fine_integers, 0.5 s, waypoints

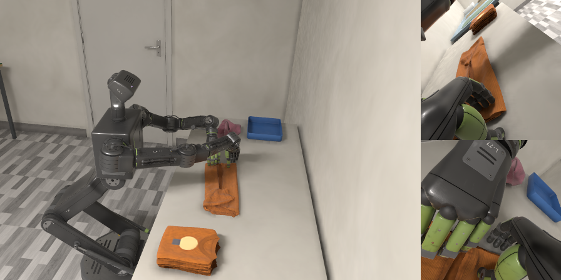R 551 189 797, 1 -3 -100, 9 100 -3, 44, tips 15 17 124, 21 77 125, 3 76 125, -13 77 122, -27 79 110. L 445 195 798, 2 -12 -99, -9 99 -12, 45, tips 15 -17 124, 21 -76 126, 4 -77 126, -13 -77 122, -28 -79 110. Base. Camera 448 -1481 1827, 0 88 -47, 100 2 4
55103,18880,79728,1357,31305,-454,4439,1500,1715,12398,2124,7679,12540,349,7629,12506,-1270,7715,12164,-2738,7858,10954,44508,19508,79816,-1467,31226,-1847,4467,1490,-1680,12414,2075,-7634,12570,404,-7659,12576,-1266,-7735,12177,-2781,-7870,10958,0,0,0

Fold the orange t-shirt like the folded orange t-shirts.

55036,18787,79228,1351,31305,-463,4362,1500,1828,12442,2123,7658,12537,352,7586,12504,-1268,7421,12164,-2736,7599,10955,44477,19494,79420,-1453,31273,-1848,4269,1506,-1891,12415,2071,-7582,12568,408,-7608,12572,-1265,-7394,12177,-2779,-7529,10958,-57,-4,-1
